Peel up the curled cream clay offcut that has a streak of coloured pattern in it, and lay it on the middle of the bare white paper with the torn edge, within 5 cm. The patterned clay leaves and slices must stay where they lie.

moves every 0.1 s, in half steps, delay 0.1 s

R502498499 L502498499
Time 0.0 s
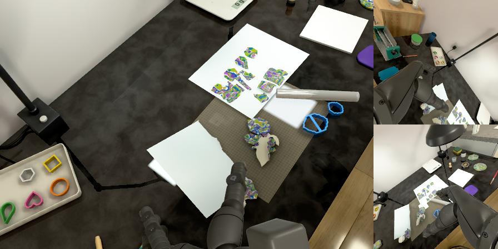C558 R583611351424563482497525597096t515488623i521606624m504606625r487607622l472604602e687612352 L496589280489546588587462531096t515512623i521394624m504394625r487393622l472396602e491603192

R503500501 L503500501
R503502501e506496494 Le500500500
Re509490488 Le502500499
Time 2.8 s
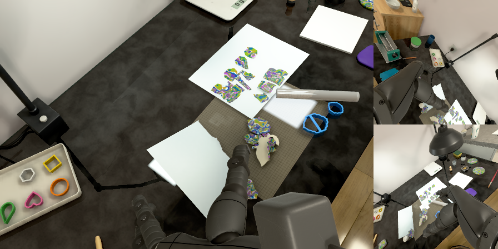C558 R583601351424563482497525597096t515488623i521606624m504606625r487607622l472604602e690599345 L496578279489546588587462531096t515512623i521394624m504399625r487395622l472396602e492595194

Li495500500m502551453r502559458l507562483
Lm502529457r502537446l506551456
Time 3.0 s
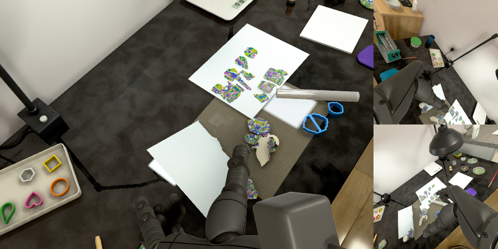C558 R583601351424563482497525597096t515488623i521606624m504606625r487607622l472604602e690599345 L496578279489546588587462531080t515512623i517395624m505439609r488436614l474424610e492595194

Lm501509476r501512463l503524456
Lm500501492r501501485l500502474
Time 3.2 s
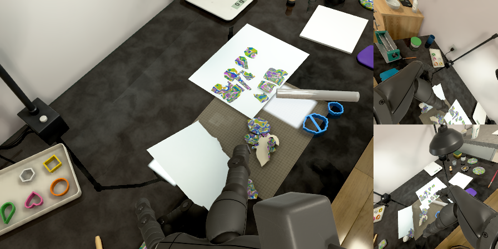C558 R583600351424563482497525597096t515488623i521606624m504606625r487607622l472604602e690599345 L496578279489546588587462531072t515512623i515395624m506456576r489460570l479462569e492595194

Lr501500496l500500494
Lm500500499l501500498
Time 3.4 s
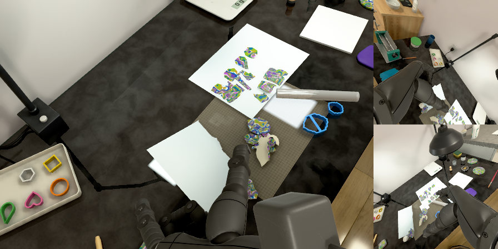C558 R583600351424563482497525597096t515488623i521606624m504606625r487607622l472604602e690599345 L496578279489546588587462531072t515512623i515395624m506456575r490460568l478461562e492595194

Lr500500499l501500498
hold
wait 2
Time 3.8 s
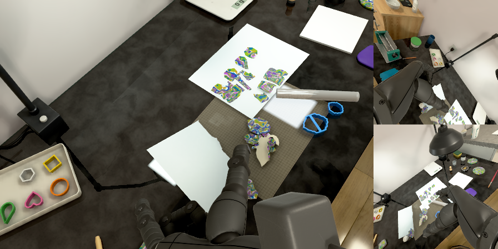C558 R583600351424563482497525597096t515488623i521606624m504606625r487607622l472604602e690599345 L496578279489546588587462531072t515512623i515395624m506456574r490460566l479461560e492595194

hold
Le497514515
Le495526528
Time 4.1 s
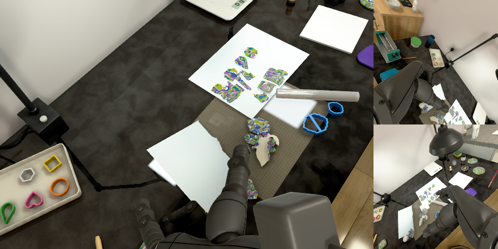C558 R583600351424563482497525597096t515488623i521606624m504606625r487607622l472604602e690599345 L496578279489546588587462531072t515512623i515395624m506456574r490460566l479461560e492595194

L502500504t500497501i500508502e496524531
L501506515t500492502i500514502e498498505
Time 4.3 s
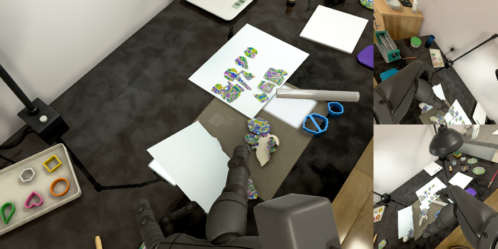C558 R583601351424563482498525597096t515488623i521606624m504606625r487607622l472604602e690599345 L496578279489546588587462531071t515512623i515395624m506456574r490460566l479461560e491597197

L501514527t500489501i500516501e500474484
L503526544t500488501i500512500e496474497
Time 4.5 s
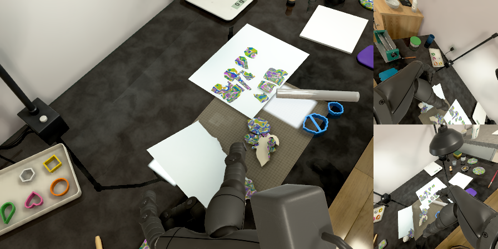C558 R583600351424563482497525597096t515488623i521606624m504606625r487607622l472604602e690599345 L496579281489546588587462531061t515507624i515406626m506456574r490460566l479461560e491598198

L506534558t500490500i500510500e490500533
L510548574497506504500t500490500i500512500e490536567
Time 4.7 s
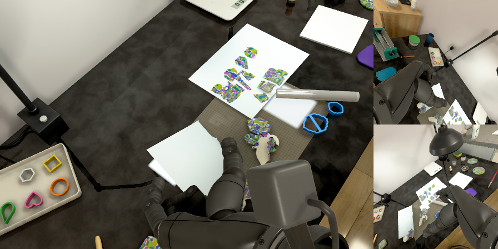C558 R583600351424563482497525597096t515488623i521606624m504606625r487607622l472604602e690599345 L496583286489546588587462531049t515499625i515413625m506456574r490460566l479461560e491595197

L516562585493512508500t500490500i500512500e495552575
L524572587491518512500t500490500i500512500
